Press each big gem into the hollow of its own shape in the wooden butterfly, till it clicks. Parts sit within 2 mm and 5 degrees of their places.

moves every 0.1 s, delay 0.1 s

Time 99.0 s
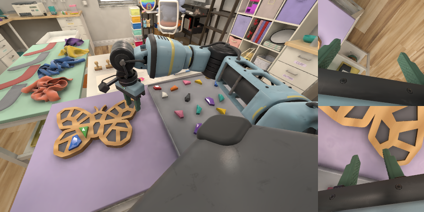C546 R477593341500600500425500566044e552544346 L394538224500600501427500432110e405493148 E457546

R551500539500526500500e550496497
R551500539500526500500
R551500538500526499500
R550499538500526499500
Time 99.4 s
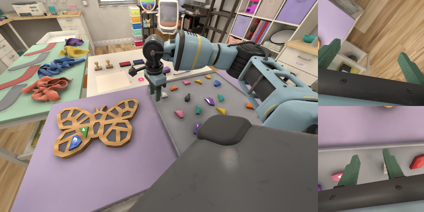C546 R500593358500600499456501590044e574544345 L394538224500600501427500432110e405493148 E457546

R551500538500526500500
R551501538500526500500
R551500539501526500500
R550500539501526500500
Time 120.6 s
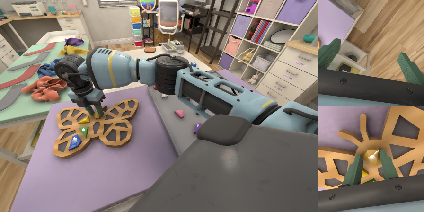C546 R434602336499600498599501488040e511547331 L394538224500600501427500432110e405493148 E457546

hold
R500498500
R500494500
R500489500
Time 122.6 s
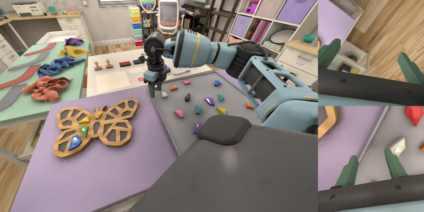C546 R501593364499600499545501589051e576544344 L394538224500600501427500432110e405493148 E457546

R558500524500470500500
R558500524501469500500
R558500524501469500500
R559500524500469500500
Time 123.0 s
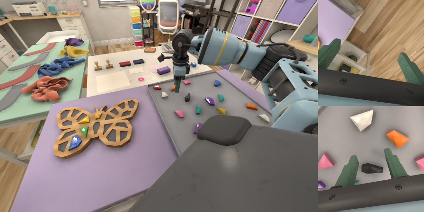C546 R527593374500600499500501600051e595543338 L394538224500600501427500432110e405493148 E457546

R559501524500469500500
R558501524501469500500
R558500524501469500500
R558500524501469500500
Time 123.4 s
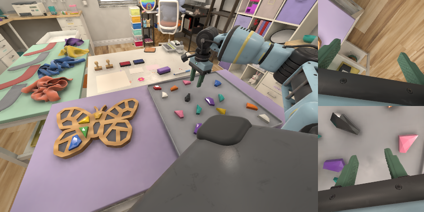C546 R553593385500600499455500589051e608542330 L394538224500600501427500432110e405493148 E457546

R558501524501469500500
R555502523501470500500
R550505521501473500500
R539506516501479500500
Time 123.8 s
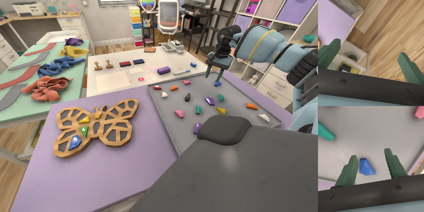C546 R579593395499600500420500560051e613541326 L394538224500600501427500432110e405493148 E457546

R525507511500486499500
R513507506500492499500
R504505503
R501503501
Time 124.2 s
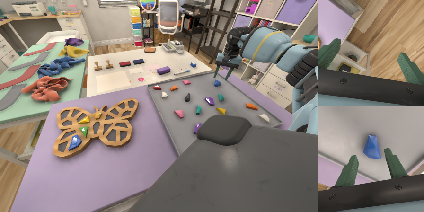C546 R591596400500600500408500540051e613542326 L394538224500600501427500432110e405493148 E457546

hold
hold
hold
R499503500
R499508500
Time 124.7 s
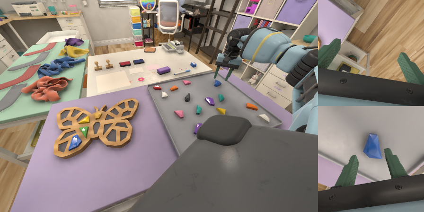C546 R592597401500600500408500539051e613542326 L394538224500600501427500432110e405493148 E457546

R499512500
R499513501
R500512501
R500510500
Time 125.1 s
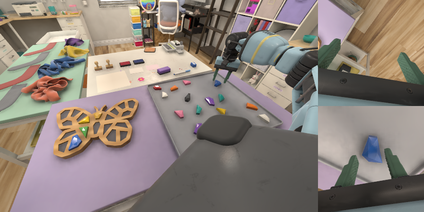C546 R591602401500600500408500539051e612542327 L394538224500600501427500432110e405493148 E457546

R500506500
R500502500500500500477
hold
hold
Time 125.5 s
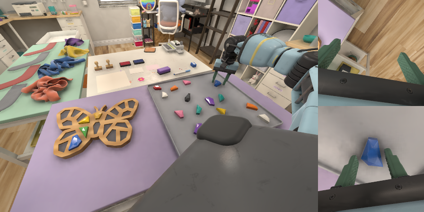C546 R592604401500600500408500539050e612543327 L394538224500600501427500432110e405493148 E457546

hold
R500499500
R500493500
R499486500500500500490
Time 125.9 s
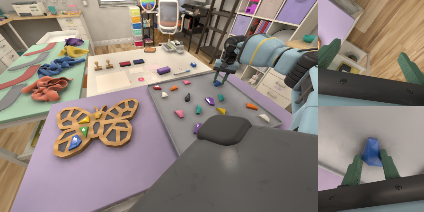C546 R592604401500600500408500539035e612543327 L394538224500600501427500432110e405493148 E457546

R498479498500501500500
R494475495500503500500
R485477489500508500500
R474482482500514500500
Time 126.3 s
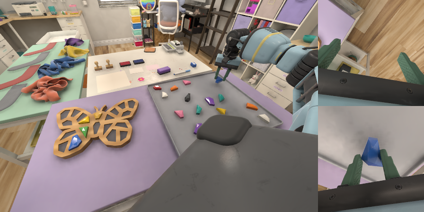C546 R590596400500600500409500541035e613542326 L394538224500600501427500432110e405493148 E457546

R462491474500520500500
R453498468499525500500
R449500465499527500500
R447500464499528500500
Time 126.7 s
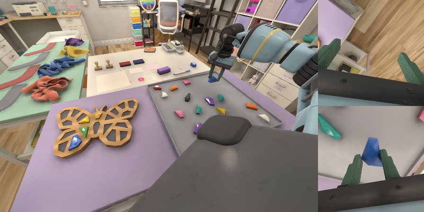C546 R575591389501600501425500566035e616540324 L394538224500600501427500432110e405493148 E457546

R447500464499528501500
R446500464499528501500
R446500465499528500500
R447501465499528500500e478505518
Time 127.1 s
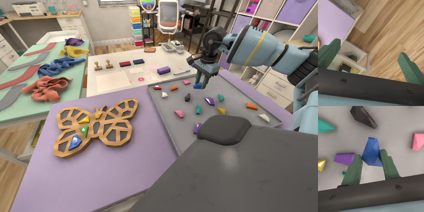C546 R551591374500600500458500591035e612542327 L394538224500600501427500432110e405493148 E457546

R447500465500529500500e476502518
R447499464500529501500e470504519
R447500464500528500500e463507521
R447501465500528500500
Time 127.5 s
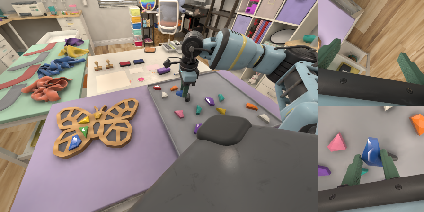C546 R528591358500600500500500600035e601544335 L394538224500600501427500432110e405493148 E457546

R447500465500529500500
R448499465500529501500
R448500465500528501500
R447500465500528500500e443503510
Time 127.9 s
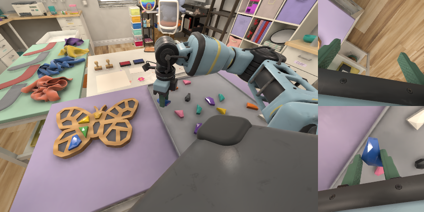C546 R504591342500600500541500591035e581546343 L394538224500600501427500432110e405493148 E457546

R447500465500528500500e441501506
R447500465500528501500
R447501465500529501500
R448501466500528500500
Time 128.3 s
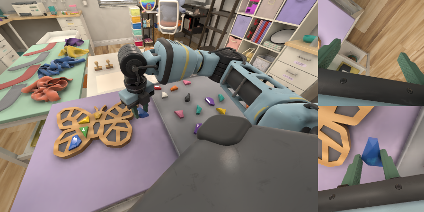C546 R481591326500600500575500566035e555548346 L394538224500600501427500432110e405493148 E457546

R453505468500525500500
R459508472500522501500
R471510481500516501500
R483510489500509501500
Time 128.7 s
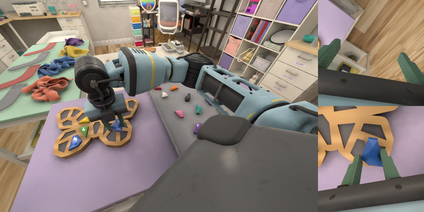C546 R460593312501600500594499533035e531550341 L394538224500600501427500432110e405493148 E457546

R492509495500504501500
R497506499
R500503500
R501501500500500500500
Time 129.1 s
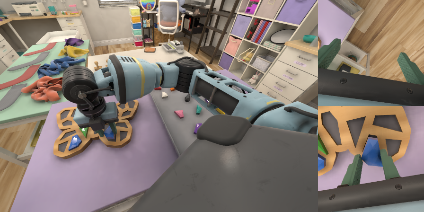C546 R455597309500600500597500525035e526552339 L394538224500600501427500432110e405493148 E457546

hold
hold
R500504500500501499500
R500508499
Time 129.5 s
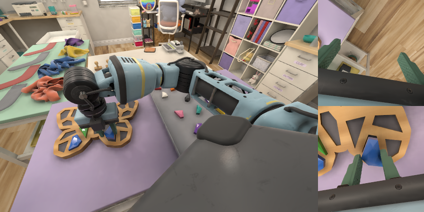C546 R456598309500600500597500524035e526553339 L394538224500600501427500432110e405493148 E457546

R500509500
R501507501
R500505501
R498503501
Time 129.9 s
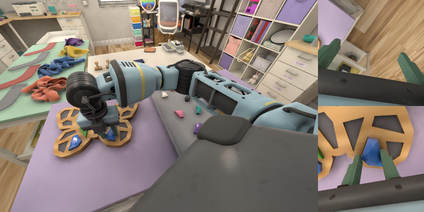C546 R456601309501600500597499524035e526554338 L394538224500600501427500432110e405493148 E457546

R498502499
R499501498
R500502498
R502502498
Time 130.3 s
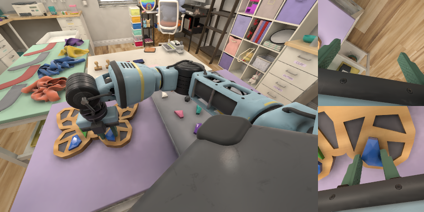C546 R455601309501600500597499524035e526555338 L394538224500600501427500432110e405493148 E457546

R502502499
R502502501
R500503501
R499504501
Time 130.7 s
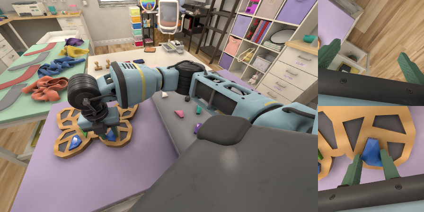C546 R456602309500600500597500524035e527555339 L394538224500600501427500432110e405493148 E457546

R499507501
R499509500
R500511500
R500512500
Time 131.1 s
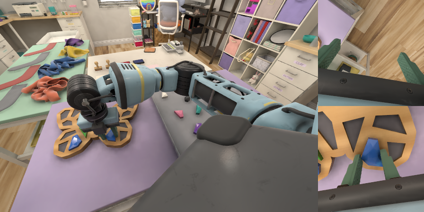C546 R455603309501600500597499524035e526555338 L394538224499600501427500432110e405493148 E457546

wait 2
R500508500
R500504500
R500501500
R500499500
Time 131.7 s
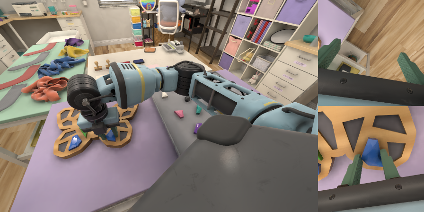C546 R456602309501600500597499524035e526555338 L394538224500600501427500432110e405493148 E457546

R500498500
hold
hold
R500500500
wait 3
R500500500500500500510
R500500500500500500505
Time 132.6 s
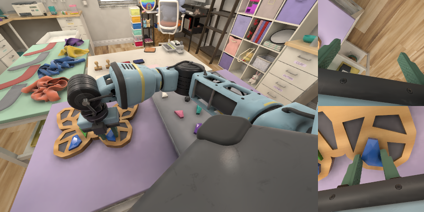C546 R456602309501600500597499524036e526555338 L394538224500600501427500432110e405493148 E457546

hold
hold
R500498500
R500493500
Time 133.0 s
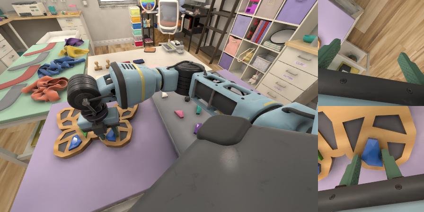C546 R456602309501600500597499524040e526555338 L394538224500600501427500432110e405493148 E457546

R500487500
R501483500
R503483502
R508485507500501500500
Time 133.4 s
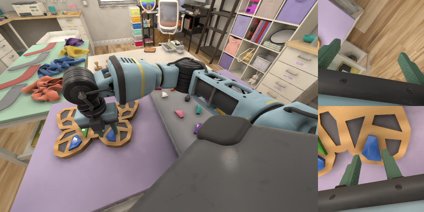C546 R456596309500600500597499524040e526553339 L394538224500600501427500432110e405493148 E457546

R518490514500502500518e520490509
R530495523500503500500e535492513
R540499530500503500500e545497513
R547501533499503500500e553499511
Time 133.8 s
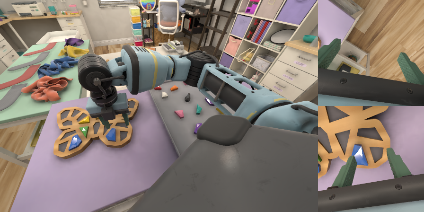C546 R466593317500600501598500520058e535549342 L394538224500600501427500432110e405493148 E457546

R552501534499504500500
R555500533500505500500
R556500530500505499500
R557500528500504499500
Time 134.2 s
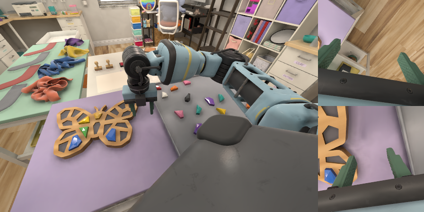C546 R489593332500600500599500514058e561549346 L394538224500600501427500432110e405493148 E457546

R558500526500504500500
R559501523500504500500
R559500521500504500500
R560500520500504499500
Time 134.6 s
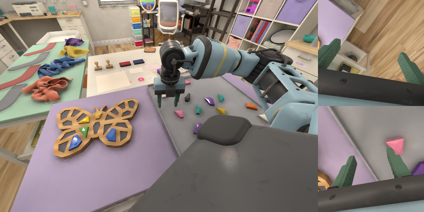C546 R514593343500600500600500508058e588547341 L394538224500600501427500432110e405493148 E457546

R561500518500505499500
R562500515500505500500
R563500512500504500500
R562500510500504500500e541487460
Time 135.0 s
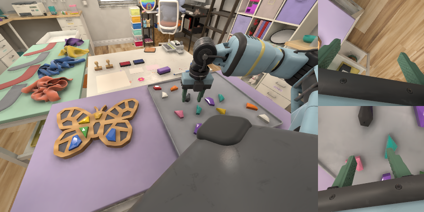C546 R542593351500600500600500501058e612542327 L394538224500600501427500432110e405493148 E457546

R562500508500504500500e535489458
R563501506500505500500e532490456
R563501504500505500500
R563500501500504500500
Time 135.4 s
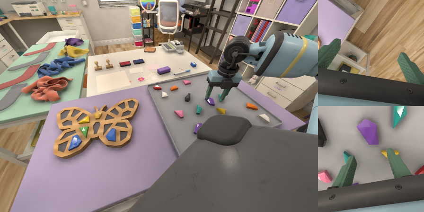C546 R570593354500600500600500494058e629536308 L394538224500600501427500432110e405493148 E457546

R563500498499504500500
R563501497500504500500e515495460
R560502495500504500500e512498463
R554504493500504500500e509497467
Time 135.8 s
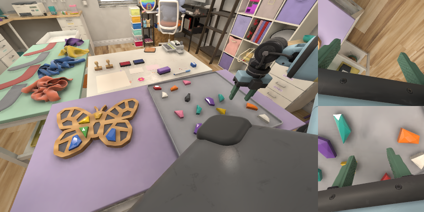C546 R598593353500600500599500489058e638532289 L394538224500600501427500432110e405493148 E457546

R545505493500504499500e506499475
R531506495e503499485
R516506498500501500500
R507505499
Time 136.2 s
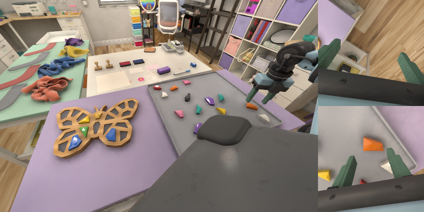C546 R615595350500600500599500484058e640531278 L394538224500600501427500432110e405493148 E457546

R502503500
R500501500
hold
hold
R499504500
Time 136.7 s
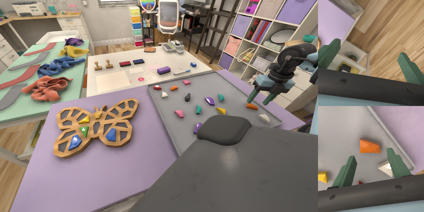C546 R616596350500600500599500484058e640531278 L394538224500600501427500432110e405493148 E457546

R498508500500499500500
R498512501
R498514501
R499512501
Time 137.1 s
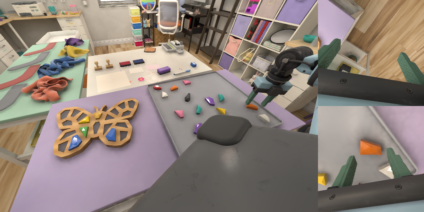C546 R615599350500600500599500485058e640532278 L394538224500600501427500432110e405493148 E457546

R500509500
R500505500
R500503500500500500477
hold
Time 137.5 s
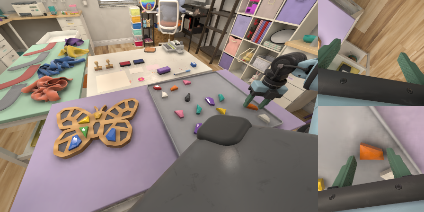C546 R615603351500600500599500485058e640532279 L394538224500600501427500432110e405493148 E457546

hold
hold
R500499500
R500493500e501501497
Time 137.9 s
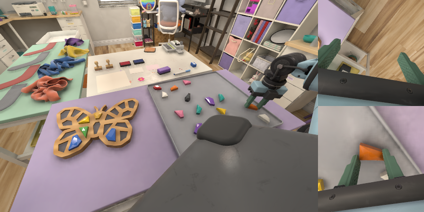C546 R615604351500600500599500485043e640532279 L394538224500600501427500432110e405493148 E457546

R500486500500500500490e501501497
R497480500e500498498
R492476500e499496501
R481478499e499498504
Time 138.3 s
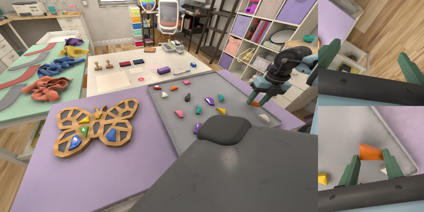C546 R614597351500600500599500485043e640532279 L394538224500600501427500432110e405493148 E457546

R468483500
R453491501500501499500
R443497501
R438500500500501500500e489506536
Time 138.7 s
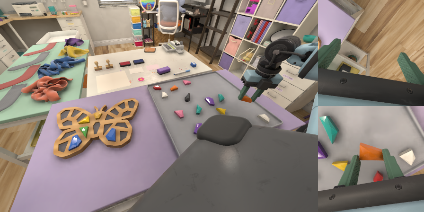C546 R597591351501600500599499484043e639531284 L394538224499600501427500432110e405493148 E457546

R437500499500502500500e486509540
R436499499e481510545
R436500499500502501500e476512547
R436500499
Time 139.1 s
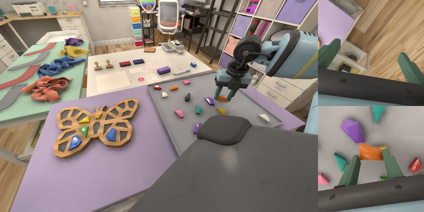C546 R569591350501600500598499482043e632534302 L394538224499600501427500432110e405493148 E457546

R436499498500501500500
R436500498500502500500
R436500498
R436500497500501500500
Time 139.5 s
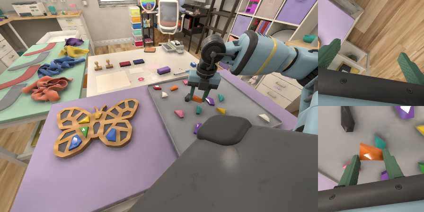C546 R541591349500600500598500479043e617540323 L394538224499600501427500432110e405493148 E457546

R436500496500502500500
R436499496e442509531
R436499496500501500500
R436499495500502500500
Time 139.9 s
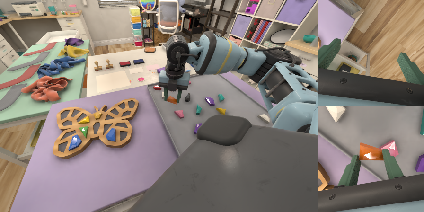C546 R513591348501600500597499477043e592546339 L394538224499600501427500432110e405493148 E457546

R437500494
R436500494501501501500
R436500493501501501500
R436500493500502501500
